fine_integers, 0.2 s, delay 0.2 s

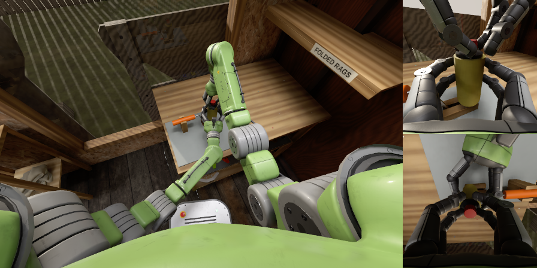R 580 -119 948, 0 0 -100, -21 98 0, 10, tips 18 -14 146, 18 12 145, -18 18 146, -18 -18 146. L 595 -117 893, 99 -12 0, -12 -99 0, 47, tips 18 30 146, 18 -33 147, -18 -33 146, -18 31 146. Base. Camera 100 -7 1517, 49 -5 -87, -10 -100 0
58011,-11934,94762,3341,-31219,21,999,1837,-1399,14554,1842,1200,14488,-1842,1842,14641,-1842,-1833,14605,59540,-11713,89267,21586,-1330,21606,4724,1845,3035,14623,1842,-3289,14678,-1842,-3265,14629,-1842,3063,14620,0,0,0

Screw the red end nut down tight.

58510,-10289,94761,-11988,-28979,29,1,1837,-939,14406,1842,701,14293,-1842,604,14225,-1842,-656,14292,59494,-11758,89288,21592,-1343,21610,3214,1845,1535,14223,1842,-1090,14079,-1842,-1166,14029,-1842,1162,14120,1,-5,-1
